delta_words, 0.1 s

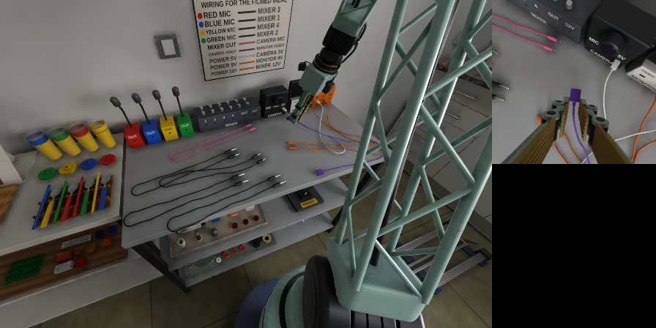R 224 501 744, -20 97 17, 69 1 73, 21. Base. Head -22 47. Camera 607, 0 74 68, 100 0 0

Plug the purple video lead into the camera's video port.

R left 15 down 3 away 32 tipaway 1 cw 10 close 21 B500500500
